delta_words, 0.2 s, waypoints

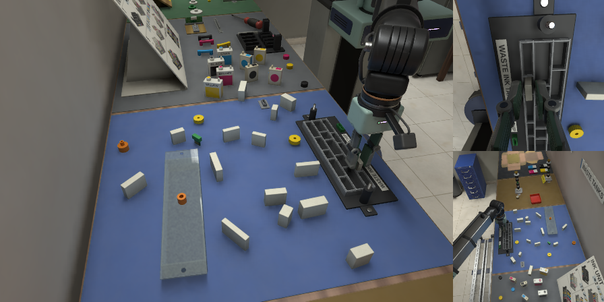R 256 440 464, 0 100 0, -98 0 -18, 19. Base. Camera 480, -2 66 75, 100 2 0

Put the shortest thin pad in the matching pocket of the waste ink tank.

R left 4 up 19 away 2 tipaway 0 close 1 B499500500
